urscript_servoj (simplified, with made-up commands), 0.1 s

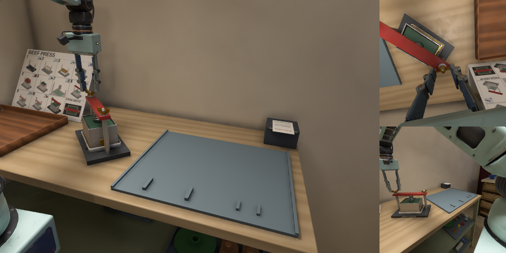R joints -27 45 -28 60 20 79 4, 636 141 196, 1 0 -100, 2 100 0, 40. Torso joints 362. Base. Camera -173 -371 440, 90 15 -40, 18 -98 5
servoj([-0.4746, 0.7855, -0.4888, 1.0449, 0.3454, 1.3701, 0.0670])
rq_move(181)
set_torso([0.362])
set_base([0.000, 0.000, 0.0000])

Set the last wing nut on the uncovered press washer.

servoj([-0.5308, 0.8060, -0.5998, 1.0458, 0.4160, 1.3883, 0.4704])
rq_move(199)
